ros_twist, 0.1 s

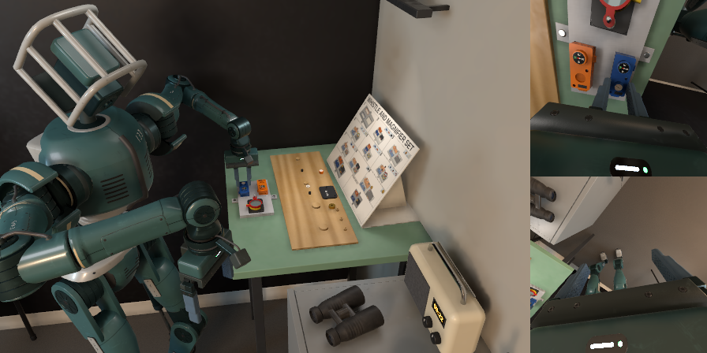R 495 -223 260, 0 0 -100, 0 -100 0, 110. L 198 434 41, 0 0 -100, -85 -53 0, 28. Base. Camera 871 -718 904, -38 75 -54, 90 43 -4

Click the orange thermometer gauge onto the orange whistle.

right_twist: {linear: {x: 0.000, y: 0.000, z: 0.000}, angular: {x: 0.00, y: 0.00, z: 0.00}}
right_gripper: {position: 0.110}
left_twist: {linear: {x: 0.000, y: 0.000, z: 0.025}, angular: {x: 0.00, y: 0.00, z: 0.00}}
left_gripper: {position: 0.028}
cmd_vel: {linear: {x: 0.000, y: 0.000}, angular: {z: 0.00}}
